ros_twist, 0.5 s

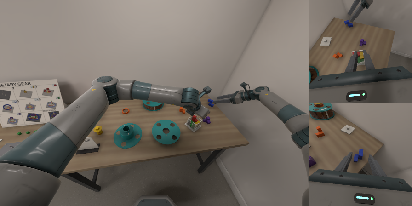R 785 -511 67, 54 54 -64, 71 -71 0, 66. L 559 -274 146, 37 -52 -77, -81 -59 1, 24. Base. Head 0 41. Camera 141 -3 606, 75 0 -66, 0 -100 0

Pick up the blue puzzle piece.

right_twist: {linear: {x: 0.017, y: 0.013, z: -0.018}, angular: {x: 0.00, y: 0.00, z: -0.02}}
right_gripper: {position: 0.034}
left_twist: {linear: {x: 0.000, y: 0.000, z: 0.000}, angular: {x: 0.00, y: 0.00, z: 0.00}}
left_gripper: {position: 0.024}
cmd_vel: {linear: {x: 0.000, y: 0.000}, angular: {z: 0.000}}
head: {pan: 0.00, tilt: 0.00}
